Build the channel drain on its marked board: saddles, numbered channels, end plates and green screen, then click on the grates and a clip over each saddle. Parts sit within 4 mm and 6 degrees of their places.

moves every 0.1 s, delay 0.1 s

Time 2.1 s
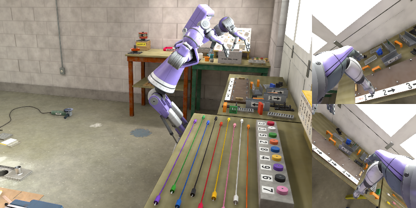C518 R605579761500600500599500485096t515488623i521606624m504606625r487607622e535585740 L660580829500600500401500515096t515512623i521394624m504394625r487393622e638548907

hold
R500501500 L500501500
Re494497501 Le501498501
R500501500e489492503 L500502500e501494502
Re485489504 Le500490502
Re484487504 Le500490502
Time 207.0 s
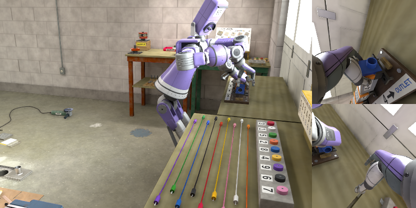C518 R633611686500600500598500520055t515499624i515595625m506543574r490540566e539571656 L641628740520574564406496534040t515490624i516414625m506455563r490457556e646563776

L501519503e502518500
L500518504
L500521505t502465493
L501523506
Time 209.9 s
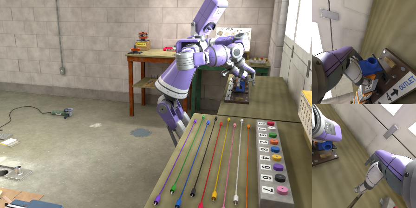C518 R633611686500600500598500520055t515499624i515595625m506543574r490540566e539571656 L641623741520575563406496534040t516490624i516415625m506455563r490457556e646558777

L500507499
L500508500502500500500
L500509501
L501509502
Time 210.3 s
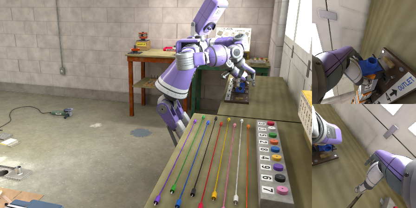C518 R633611686500600500598500520055t515499624i515595625m506543574r490540566e539571656 L641626740519572566406495533040t516490624i516415625m506455563r490457556e645561775

L501506501
hold
hold
hold
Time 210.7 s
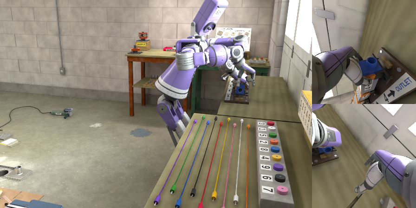C518 R633611686500600500598500520055t515499624i515595625m506543574r490540566e539571656 L641628740519573566406495533040t516490624i516415625m506455563r490457556e645562775

L500508502
L500515503e502513500
L501518503501501500500e503517501
L501518503t497465492e503516502
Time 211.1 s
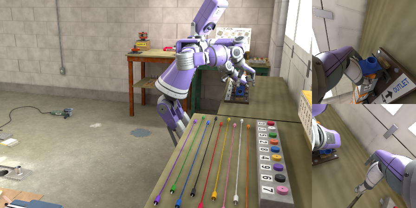C518 R633611686500600500598500520055t515499624i515595625m506543574r490540566e539571656 L641631740520573566406496533040t518490624i514415625m507455563r490457556e645565775

L501520504t500464493e502515501
L501522506e502515501
L502500500501500500500
L503500500
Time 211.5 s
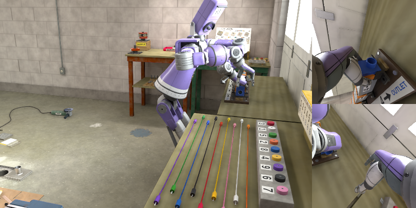C518 R632611686500600500598500520055t515499624i515595625m506543574r490540566e539571656 L640631738521573566405498532040t515490624i513415625m507455563r490457556e645566774

hold
hold
hold
Le500497501
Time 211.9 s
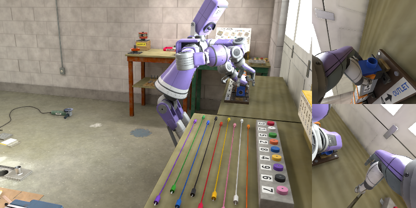C518 R633611686500600500598500520055t515499624i515595625m506543574r490540566e539571656 L641631738521572566405498532040t516490624i514415625m506455563r490457556e645566774

L500502502
L500500501
hold
hold
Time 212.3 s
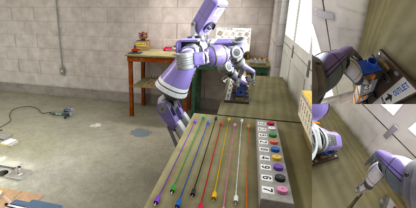C518 R633611686500600500598500520055t515499624i515595625m506543574r490540566e539571656 L641631738521572566405497532040t517490624i515415625m506455563r490457556e644565773

L500499501500500500500
L500497501
L500497503500501500500
L499498506
L499499507500502500500
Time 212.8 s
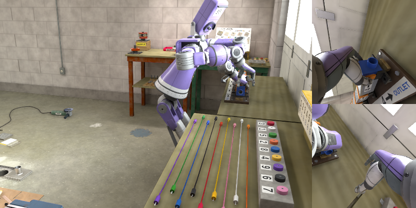C518 R633611686500600500598500520055t515499624i515595625m506543574r490540566e539571656 L641630739521573565406498533040t517490624i515415625m506455563r490457556e645564774

L499500507
hold
L501501504501501500500t497465492
hold
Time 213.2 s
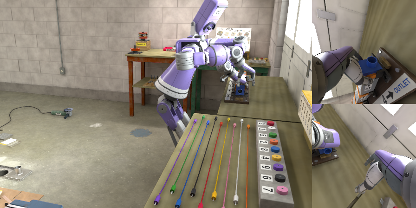C518 R633611686500600500598500520055t515499624i515595625m506543574r490540566e539571656 L641630740522573565406498534040t519490624i516415625m506455563r490457556e646564775

hold
L501503503
L501505503
L501505503
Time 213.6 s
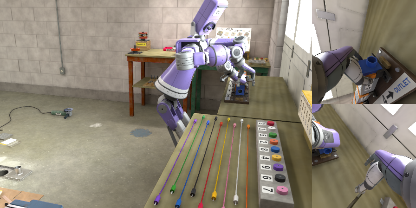C518 R633611686500600500598500520055t515499624i515595625m506543574r490540566e539571656 L641630740522573565406497535039t519490624i516415625m506455563r490457556e646564775

L501505504
L501505503499500500500
L501504503496500501500
L501503503492501503500e511508513
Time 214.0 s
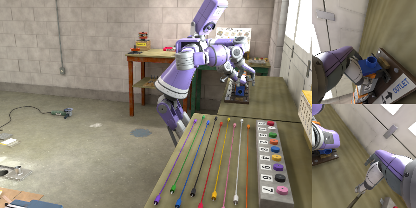C518 R633611686500600500598500520055t515499624i515595625m506543574r490540566e539571656 L641631740522574564406498534040t517490624i515415625m506455563r490457556e646564776

L501503502490501504500
L501503502493501503500e510509513
L500503502497501501500
hold
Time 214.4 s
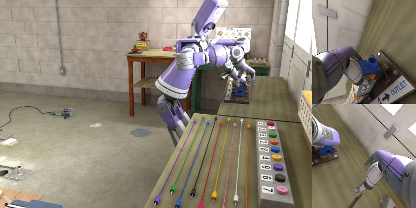C518 R633611686500600500598500520055t515499624i515595625m506543574r490540566e539571656 L641631740519581555406498535040t517490624i514415625m506455563r490457556e650567780

hold
L501503502493501502500e509506513
L501502503486501504500
L501502504483500506500
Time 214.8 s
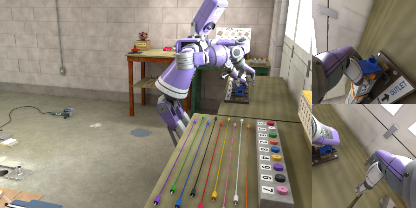C518 R633611686500600500598500520055t515499624i515595625m506543574r490540566e539571656 L641630740518585549406499535040t516490624i514415625m506455563r490457556e653568785

L501502504483500506500
L501503503482501506500e514497529
L501503503482501505500e512490528
L501503503482501505500e510488527
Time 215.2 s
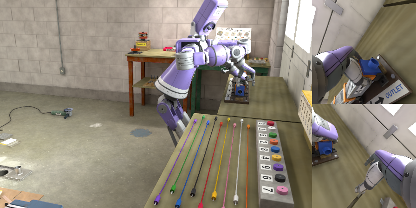C518 R633611686500600500598500520055t515499624i515595625m506543574r490540566e539571656 L641630740511596527406501535040t515490624i514415625m506455563r490457556e658567795

L501503503484500506500
L501504502490500504500
hold
L500504501
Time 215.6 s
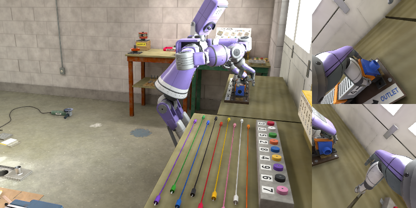C518 R633611686500600500598500520055t515499624i515595625m506543574r490540566e539571656 L641630740505599509406502535040t514490624i515415625m506455563r490457556e660566802

hold
Lt503465493
L500504499503499499500
L499504498507498498500
